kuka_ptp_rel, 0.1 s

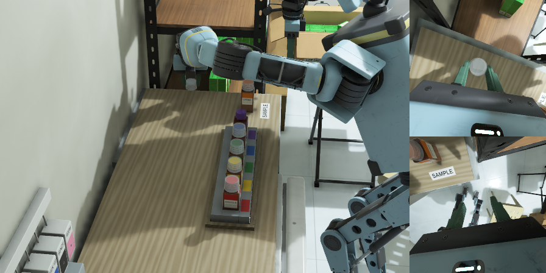R joints 140 15 -91 106 -69 89 -119, 399 -4 180, -1 0 -100, 50 -86 0, 56. L joints -44 143 61 78 116 -53 -22, 655 215 74, 24 -32 -92, -80 -60 0, 37. Torso joints 385. Base. Camera -514 1706 1102, 50 -67 -55, -80 -59 -1

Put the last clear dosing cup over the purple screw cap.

R: PTP_REL {A1 -0.03, A2 0.05, A3 -0.01, A4 -0.02, A5 -0.01, A6 0.00, A7 -0.07}
L: PTP_REL {A1 3.36, A2 -3.67, A3 -0.90, A4 5.62, A5 -0.99, A6 -0.77, A7 2.07}
L: GRIP(34.2)
